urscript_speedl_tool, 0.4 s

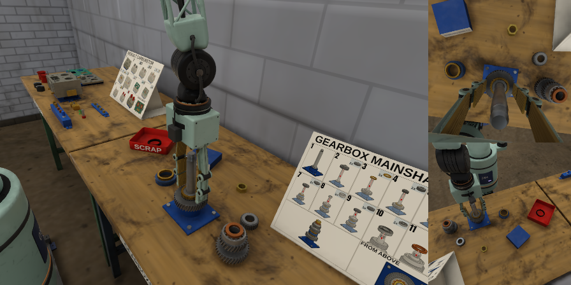R -40 476 576, 0 100 0, 64 0 -76, 80. Camera 578, 3 50 87, 100 -5 0

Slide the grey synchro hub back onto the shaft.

speedl(in_tool([0.001, 0.000, -0.155, 0.00, 0.00, 0.00]), a=5)
rq_move(139)
